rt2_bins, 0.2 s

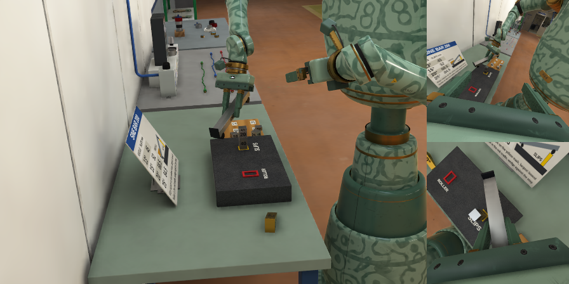R 306 -351 145, 38 17 -91, 41 -91 0, 29. L 389 52 359, -35 -87 -34, -93 36 3, 110. Base. Camera 1252 797 674, -56 -73 -39, -78 62 -6

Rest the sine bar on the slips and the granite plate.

0 143 160 134 126 133 157 210 128 128 128 128 128 128 0 128 128 128
